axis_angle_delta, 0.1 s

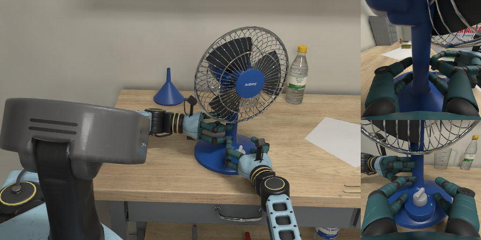R 674 224 68, 52 86 -5, 86 -52 1, 55, tips 19 -36 131, 19 36 131, -19 36 130, -19 -36 131. L 698 292 89, 60 -80 -1, -80 -60 0, 26, tips 18 21 129, 19 -21 130, -19 -21 130, -19 21 130. Camera -102 -337 681, 60 63 -49, 73 -69 2

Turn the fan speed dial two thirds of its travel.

right position: -0.1 -0.1 -0.1; rotation: 0.02 0.00 1.00 4.1; gripper: 5.5; thumb: 0.0 0.0 0.0; index: 0.0 0.0 0.0; middle: 0.0 0.0 0.0; ring: 0.0 0.0 0.0
left position: -0.1 -0.1 -0.2; rotation: 0.49 0.87 0.08 0.2; gripper: 1.1; thumb: 0.0 -2.5 -1.1; index: 0.0 3.8 -2.2; middle: 0.0 3.8 -2.2; ring: 0.0 -3.8 -2.2
